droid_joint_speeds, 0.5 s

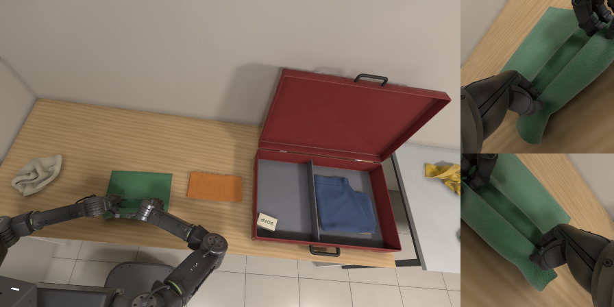R joints 43 36 -77 107 31 -76 67, 422 -90 814, -29 -3 -96, 95 9 -29, 5, tips 14 33 103, 16 51 105, 3 50 105, -11 46 102, -23 47 92. L joints 39 32 -74 106 28 -79 64, 419 71 815, -29 3 -96, -95 10 29, 3, tips 14 -33 104, 14 -49 105, 3 -48 105, -10 -43 102, -24 -43 91. Torso joints 788. Base. Camera 181 -328 1965, 45 -7 -89, 7 -99 12

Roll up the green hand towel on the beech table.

[-0.05, 0.07, -0.10, 0.13, -0.45, 0.13, 0.23, 0.69, -0.008, -0.079, 0.030, 0.002, 0.049, 0.013, -0.001, 0.034, 0.008, 0.000, 0.026, 0.001, 0.000, 0.024, 0.000, 0.04, 0.08, -0.22, 0.11, -0.41, 0.17, 0.29, 0.75, -0.009, 0.081, 0.034, 0.002, -0.051, 0.016, -0.002, -0.031, 0.009, 0.000, -0.022, 0.000, 0.000, -0.027, 0.000, -0.001, 0.000, 0.000, 0.000]
